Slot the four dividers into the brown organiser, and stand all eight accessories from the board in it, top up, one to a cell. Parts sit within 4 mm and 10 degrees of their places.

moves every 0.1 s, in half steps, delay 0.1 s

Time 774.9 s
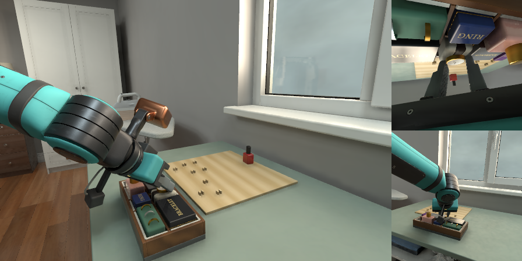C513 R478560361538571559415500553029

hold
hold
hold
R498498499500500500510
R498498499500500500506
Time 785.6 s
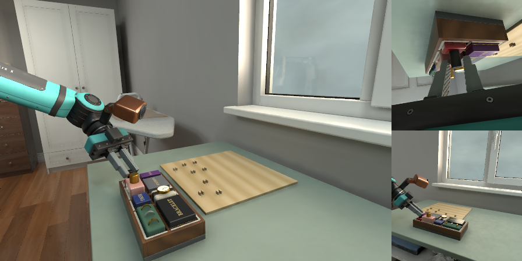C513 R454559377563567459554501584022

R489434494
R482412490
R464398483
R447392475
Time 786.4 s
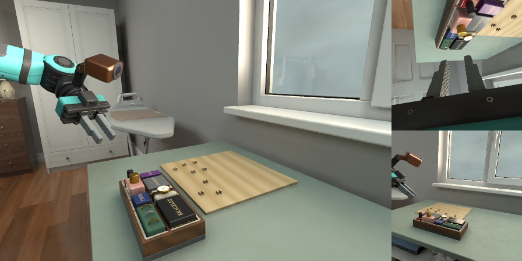C513 R441533370563567459554501584036

R433472468500500500540
R447482475500500500540
R467490486500500500524
hold
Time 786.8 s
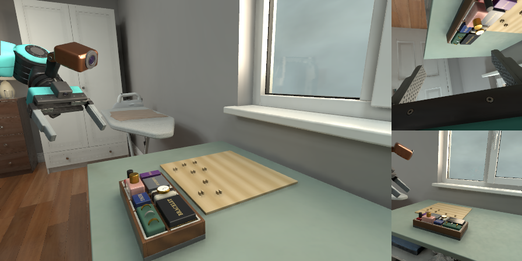C513 R431528365563566459554501584110

hold
hold
hold
hold
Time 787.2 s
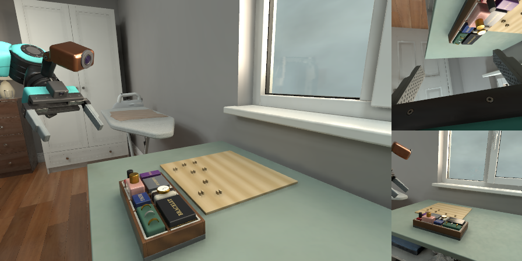C513 R429528365563566459554501584110

hold
hold
hold
hold
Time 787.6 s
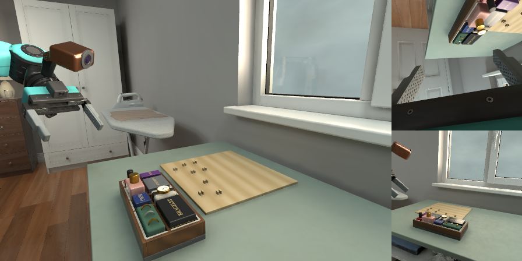C513 R429528365563566459554501584110

hold
hold
hold
hold
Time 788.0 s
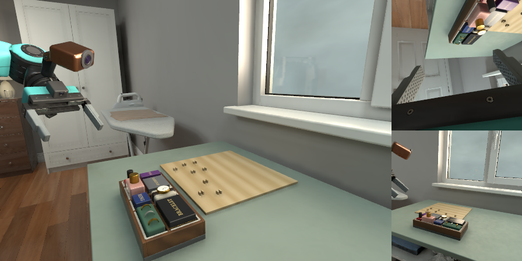C513 R429528365563566459554501584110

done
